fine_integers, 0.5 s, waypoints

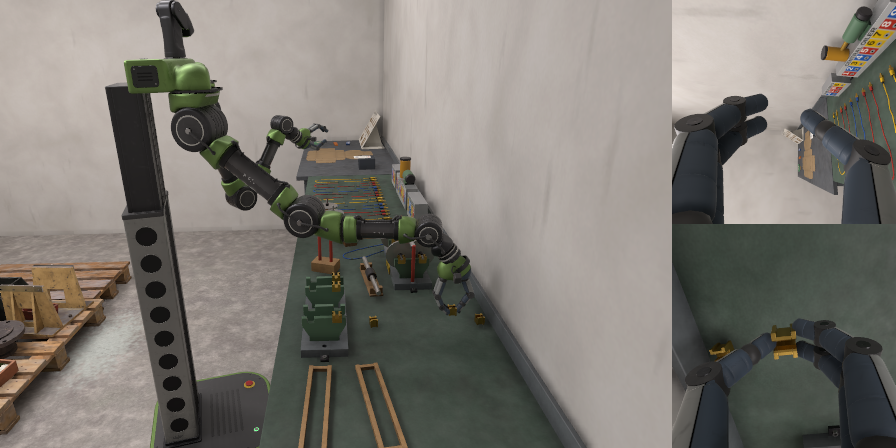R 703 -559 931, -4 -12 -99, -95 30 0, 15, tips 0 -16 144, 12 16 146, -12 16 146. L 604 462 1258, 91 42 -2, -2 -1 -100, 30, tips 0 24 145, 12 -23 146, -12 -23 146. Base. Camera 102 -1550 1600, 25 90 -35, 96 -27 -2
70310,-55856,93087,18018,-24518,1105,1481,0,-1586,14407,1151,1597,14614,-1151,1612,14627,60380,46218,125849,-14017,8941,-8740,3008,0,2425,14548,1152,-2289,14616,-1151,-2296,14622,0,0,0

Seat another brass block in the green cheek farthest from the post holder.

70348,-55819,93139,18019,-24519,1105,0,0,231,13579,1151,-106,13910,-1151,-39,13976,60417,46245,125822,-14010,8936,-8743,2981,0,2417,14547,1151,-2297,14611,-1151,-2304,14616,-958,619,-707
